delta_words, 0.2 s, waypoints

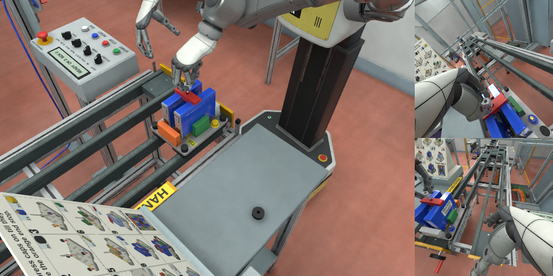R -145 642 926, 49 85 -19, -74 29 -60, 104, tips 9 -10 133, 25 112 135, 7 113 135, -11 113 131. L -54 614 697, -1 100 0, 77 1 64, 12, tips 16 -37 134, 26 -65 135, 7 -65 135, -11 -46 60. Base. Camera 815, 0 78 63, 100 0 0

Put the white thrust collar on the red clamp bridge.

R right 0 tipaway 0 L left 1 down 6 close 12t499487496i498508497m500504498r500500500 B500500500
